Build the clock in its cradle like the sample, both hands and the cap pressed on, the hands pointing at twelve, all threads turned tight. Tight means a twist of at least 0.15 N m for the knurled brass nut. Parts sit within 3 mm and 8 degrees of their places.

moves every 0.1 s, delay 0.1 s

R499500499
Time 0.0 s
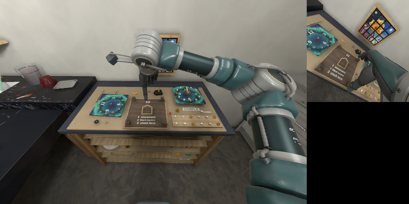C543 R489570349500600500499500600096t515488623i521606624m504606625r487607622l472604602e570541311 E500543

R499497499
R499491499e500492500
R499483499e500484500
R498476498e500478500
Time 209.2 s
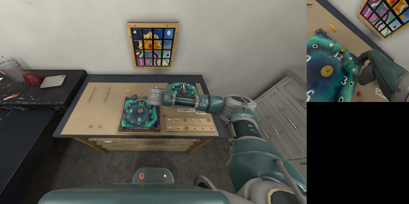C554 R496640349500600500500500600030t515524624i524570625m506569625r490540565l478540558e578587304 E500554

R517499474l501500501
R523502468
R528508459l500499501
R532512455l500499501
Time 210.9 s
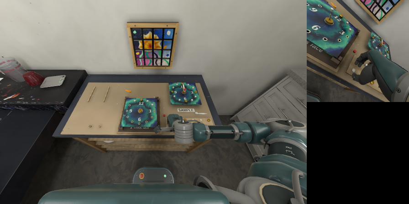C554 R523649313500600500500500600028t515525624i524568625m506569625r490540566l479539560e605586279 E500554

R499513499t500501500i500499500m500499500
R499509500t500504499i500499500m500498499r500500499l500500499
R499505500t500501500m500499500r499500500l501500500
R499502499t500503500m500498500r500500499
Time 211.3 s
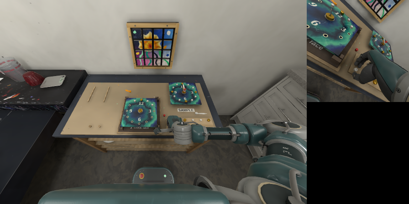C554 R523653314500600500500500600020t515530624i524565625m506565625r490540566l479539559e604588278 E500554

Rt501508498i499496499m500495499r500500498l500501498
Rt501514496i499492498m500492497r500500497l501500497
Rt499497501i500500501m500501501r500500501l500500501
Rl500500502
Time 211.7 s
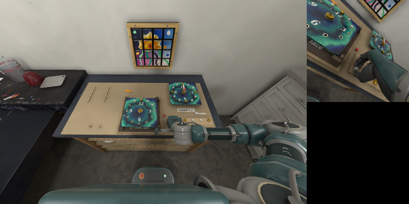C554 R523654313500600500500500600007t516538622i523560624m506560624r490540564l479539557e604588278 E500554

Rt499491503m500505502
Ri501505501
Rt500503500i501500501m500498501
R499500500t500508499i501497500m500496500
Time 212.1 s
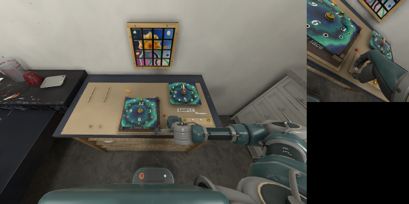C554 R523653314500600500500500600018t515529625i523562625m506562625r490540566l479539560e604588278 E500554

Rt500508499i500496500m500495500
R499500499t500506500i500495500m500494500
Rt500505500i500495500m500495500
Rt500501500i500495500m500499500
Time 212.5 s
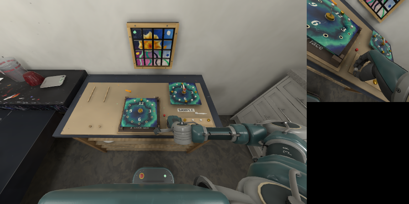C554 R523653314500600500500500600007t515535625i524557626m506558626r490540566l479539560e604588278 E500554

Rt500500499i500494500m500500499
Rt501509497i499497499m500496498
Rt502516495i498496497m499492497r500500497l500500497
Rt503521493i498494496m499490496l501500497
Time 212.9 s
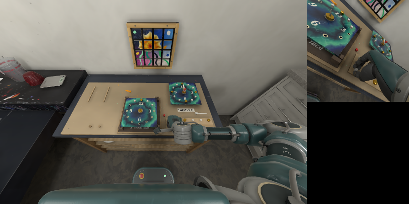C554 R523653314500600500500500600005t515536624i524554626m506557625r490540566l479539559e604588278 E500554

Ri498492497r500500497
R499498499t502518494i498492497r500500497l501501498
R499495499l501500498
R499490499t501517494r500500497l500500498
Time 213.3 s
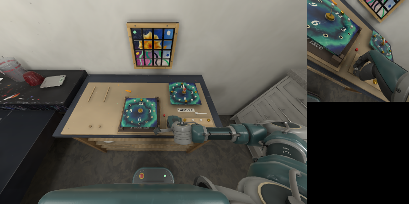C554 R523653313500600500500500600003t515538624i524555625m506557626r490540561l479540555e604588278 E500554

R498487500r500500497l500500498
R491487504e495496510
R483487509r500501497l500501498e488499518
R472484514e478503527
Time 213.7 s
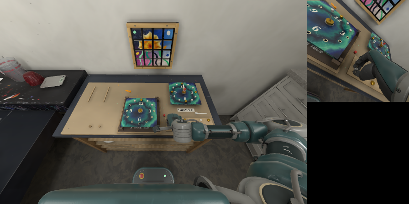C554 R519647315500600500500500600003t515538624i524555625m506557626r490540558l479540553e602587282 E500554

R465480519e470504532
R455477524t500516494m500490495r500501499l500501499e460504539
R448477528e452503541
R443478530e445501540
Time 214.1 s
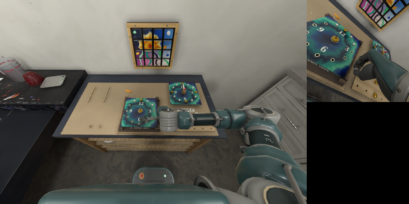C554 R502639325500600500500500600003t515538624i524555625m506557626r490542557l478541551e586589298 E500554

R441480532r499502499e443499535
R440483532e442498530
R440487532e442496525
R444500530e446499517
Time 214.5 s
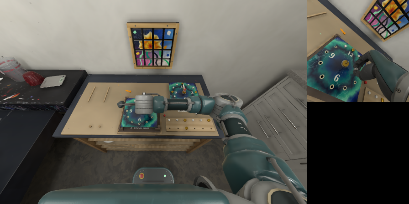C554 R478632338501600499500501600003t515538624i524555625m506557626r490543556l478542551e562588310 E500554

R449514528e451504510
R458521523e459507504
R466519518e466506501
R476514513
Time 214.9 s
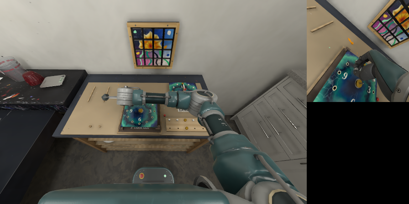C554 R461638348501600499500501600003t515538624i524555625m506557626r490543556l478542551e544589313 E500554

R484511508
R492506504
hold
hold
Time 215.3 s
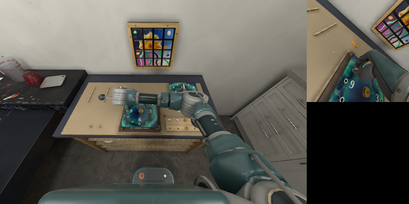C554 R456641350501600500500500600003t515538624i524555625m506557626r490543556l478542551e540590313 E500554

Rt499516494
hold
hold
hold
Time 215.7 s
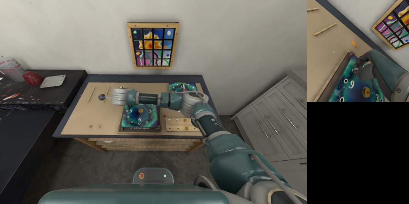C554 R456641350500600500500500600003t515538624i524555625m506557626r490543556l478542551e540591313 E500554

R500501499
R501503500
R501504500
R500504499
R499504499
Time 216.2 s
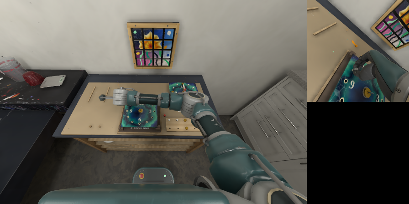C554 R457642351500600500500500600003t515538624i524555625m506557626r490543556l478542551e540591312 E500554

R499504499
R500503499
R500503499
hold
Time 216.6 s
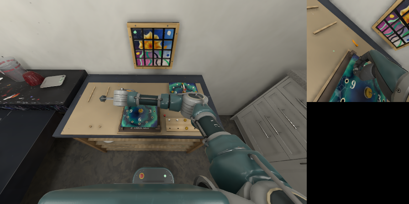C554 R457644350500600500500500600003t515538624i524555625m506557626r490543556l478542551e540592312 E500554

hold
hold
R499500499t499508498i499496499m500495498
R499501499t500499500i500499500m500499500
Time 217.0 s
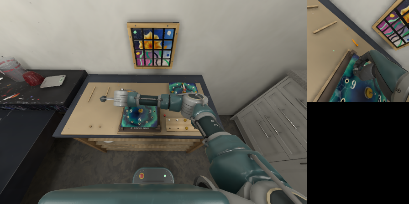C554 R457644351500600500500500600003t515537625i524555625m506557626r490543556l478542551e540592312 E500554

Ri500501500m500501500
Rt500499500i500502500m500502500
Rt500499500i500503500m500503500
Rt500498500i500503500m500503500
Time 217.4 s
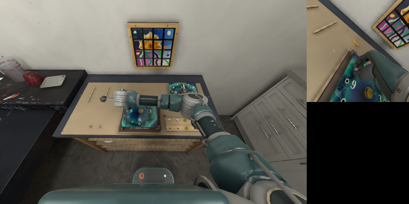C554 R457645351500600500500500600007t515535625i524557626m506558626r490543556l478542551e540592312 E500554

Rt500492499i500509499m500509499r500498504l500499502
Rt500486499i500512500m500514499r500499503l501497503
R500497499t501486499m500509500r500498507l501498505
R500492499t500494500m500503500l501499503
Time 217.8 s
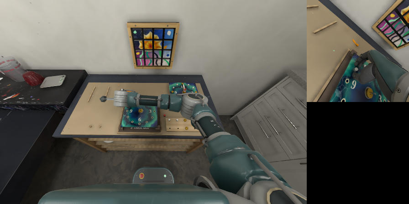C554 R457645350500600500500500600028t515525624i524567625m506570625r490542559l478539554e540592312 E500554

R500488499t500500501m500499500r500500504
R501487499t500503501r500500502l500500502
R507488496t500502500m500499500r500500502
R516490492e517495502
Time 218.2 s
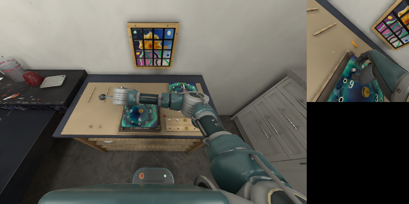C554 R458640350500600500500500600032t515523625i524570625m506570625r490541565l478539558e542591313 E500554

R526490488r500500501l501500502e527496500
R535488485e536495498
R544488481e545496494
R551492478e552497489
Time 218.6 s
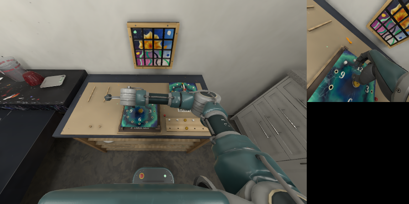C554 R469636345500600500500500600031t515524624i524570625m506570625r490541566l479539559e551589312 E500554

R556501475e556499482
R558508474e558499476
R559512474e559499470
R559513475e558496465
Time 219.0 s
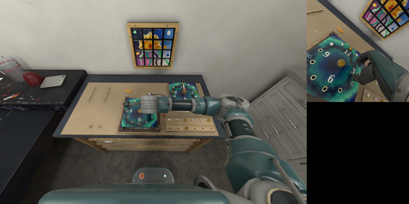C554 R495637335500600500500500600031t515524624i524570625m506570625r490541566l479539559e579588303 E500554

R559513475e557492460
R558512474e555488455
R558512474e553484449
R558512475e549480445
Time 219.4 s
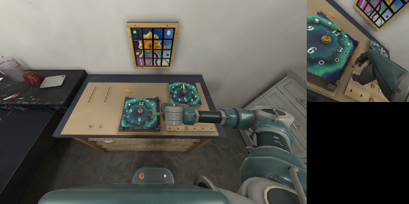C554 R516642326500600500500500600031t515524624i524570625m506570625r490541566l479539559e596585290 E500554

R555511476e542477445
R550510478e534476447
R541508482e525478454
R533506485e518479463
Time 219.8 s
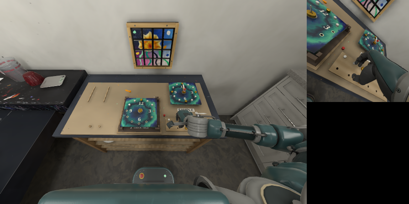C554 R540647317500600500500500600031t515524624i524570625m506570625r490541566l479539559e616575264 E500554

R524505489
R516503493
R508502496
hold
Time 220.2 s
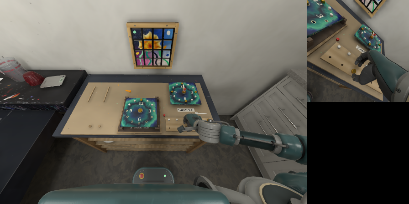C554 R548648314500600500500500600031t515524624i524570625m506570625r490541566l479539559e619570257 E500554

hold
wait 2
R499506500i500499500
R500512500t500505499i499497499m500498499l500500499
R500513499t500502500i500497500m500498500l500501500
